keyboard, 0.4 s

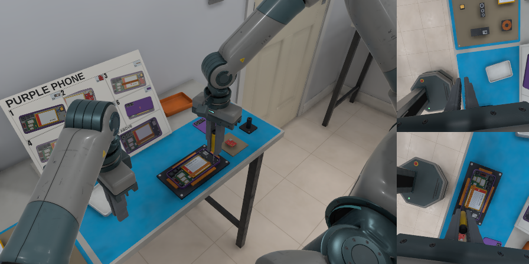R 50 614 630, 0 100 0, -81 0 59, 14. L -172 570 382, 0 100 0, -70 0 71, 9. Base. Camera 1545, 0 66 75, 100 0 0

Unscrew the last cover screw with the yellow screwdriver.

R> f2 q47 x14
